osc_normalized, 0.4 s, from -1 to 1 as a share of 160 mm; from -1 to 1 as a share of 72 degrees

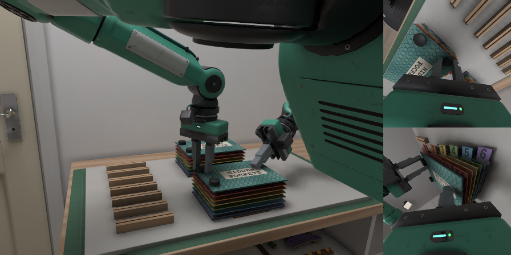R 449 -34 940, -35 79 -50, -1 -53 -85, 0. L 473 108 942, 1 0 -100, 83 55 1, 25. Base. Camera -116 355 1211, 91 -33 -26, -34 -94 2

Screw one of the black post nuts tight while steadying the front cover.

[0.000, 0.000, 0.000, 0.000, 0.000, 0.000, 1.00, 0.005, -0.002, 0.000, 0.000, 0.000, -0.152, 0.59, 0.000, 0.000, 0.000]
